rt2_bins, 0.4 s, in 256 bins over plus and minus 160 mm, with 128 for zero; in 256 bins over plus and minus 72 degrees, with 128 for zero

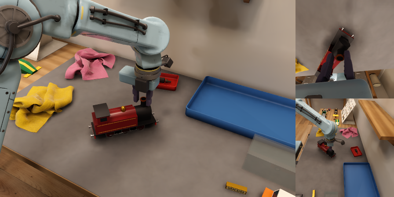R 569 -104 101, 0 0 -100, 5 -100 0, 28. Base. Camera 56 -373 563, 70 36 -62, 47 -88 2

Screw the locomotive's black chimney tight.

0 135 129 128 128 128 199 157 128 128 128
